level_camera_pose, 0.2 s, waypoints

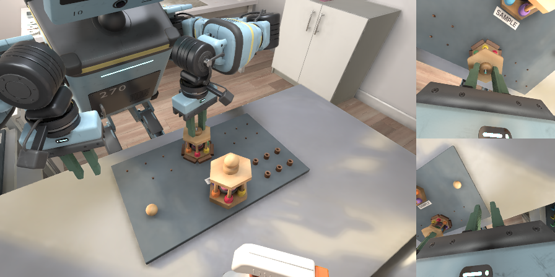R -237 365 276, 0 100 0, -95 0 -31, 21. L -29 426 464, 0 100 0, -70 0 -72, 28. Base. Camera 531, 0 71 71, 100 -1 0
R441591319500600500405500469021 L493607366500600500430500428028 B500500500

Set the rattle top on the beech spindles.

R443594319 L493607366500600500430500428000
